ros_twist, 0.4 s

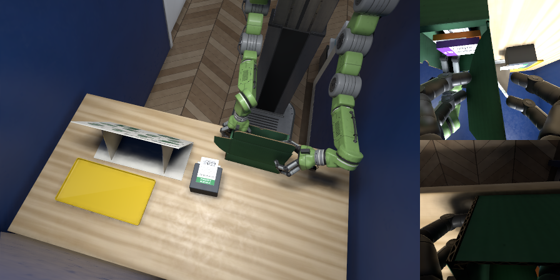R 482 -160 7, 20 -5 -98, 2 100 -5, 42, tips 18 -29 130, 18 29 131, -18 29 131, -18 -29 130. L 593 29 150, 3 -85 -52, 99 -4 12, 51, tips 19 35 135, 18 -32 132, -18 -44 144, -18 32 132. Base. Camera 1037 -140 1101, -42 -10 -90, -27 96 2

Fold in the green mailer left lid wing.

right_twist: {linear: {x: 0.000, y: 0.000, z: 0.000}, angular: {x: 0.00, y: 0.00, z: 0.00}}
right_gripper: {position: 0.043}
right_thumb: {thumb_x: 0.000, thumb_y: 0.000, thumb_z: 0.000}
right_index: {index_x: 0.000, index_y: 0.000, index_z: 0.000}
right_middle: {middle_x: 0.000, middle_y: 0.000, middle_z: 0.000}
right_ring: {ring_x: 0.000, ring_y: 0.000, ring_z: 0.000}
left_twist: {linear: {x: -0.011, y: -0.016, z: -0.020}, angular: {x: 0.00, y: 0.00, z: 0.00}}
left_gripper: {position: 0.048}
left_thumb: {thumb_x: 0.000, thumb_y: -0.005, thumb_z: -0.008}
left_index: {index_x: 0.000, index_y: -0.004, index_z: 0.000}
left_middle: {middle_x: 0.000, middle_y: 0.000, middle_z: 0.000}
left_ring: {ring_x: 0.000, ring_y: -0.013, ring_z: 0.001}
cmd_vel: {linear: {x: 0.000, y: 0.000}, angular: {z: 0.000}}
